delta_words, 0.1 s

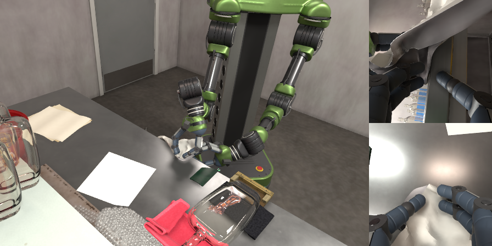R 36 625 757, -34 87 -35, -87 -15 47, 16, tips 0 -15 144, 12 17 146, -12 18 146. L 89 650 778, -96 -17 -23, -15 98 -11, 15, tips 0 17 145, 12 -16 146, -12 -16 147. Camera 1403, 4 55 84, 100 -7 0

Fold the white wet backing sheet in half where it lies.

R right 1 down 7 away 1 tipaway 0 open 1t500498501i500500500m500499501 L up 1 tipaway 0 close 5t500496500i500504500m500504500
